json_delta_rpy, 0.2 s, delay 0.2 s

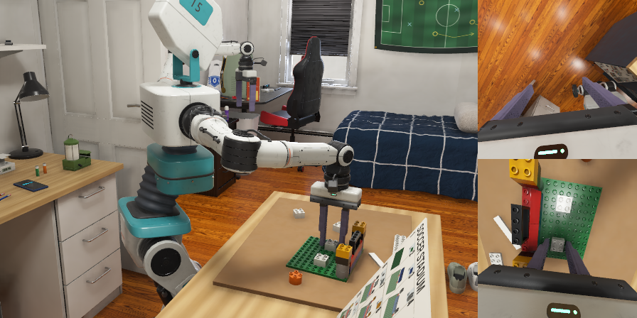R 320 -522 38, 0 0 -100, -62 79 0, 42. L 477 402 267, 0 0 -100, 0 -100 0, 128. Base. Camera -394 -1460 610, 40 87 -28, 91 -41 1

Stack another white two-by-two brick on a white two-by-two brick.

{"right": {"position": {"x": 0.1, "y": 0.0, "z": 23.6}}}
